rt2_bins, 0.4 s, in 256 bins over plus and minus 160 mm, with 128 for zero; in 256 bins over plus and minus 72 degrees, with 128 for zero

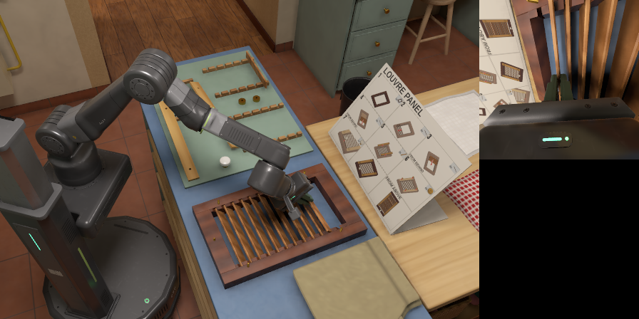R 85 -739 930, 41 -49 -77, -47 60 -64, 5. Base. Camera -695 -747 2001, 62 17 -76, 27 -96 0

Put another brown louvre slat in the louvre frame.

0 132 124 122 127 129 128 255 128 128 128
